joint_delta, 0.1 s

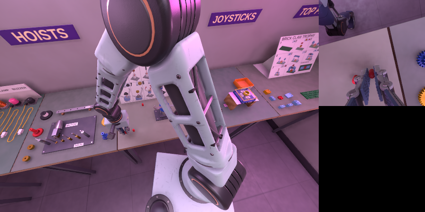R joints -50 31 15 122 -18 29 61, 218 364 894, 2 1 -100, -31 95 0, 12. Torso joints 395. Camera -9 143 1519, 56 6 -83, 11 -99 0

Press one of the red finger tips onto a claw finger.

R540440502530502510463488
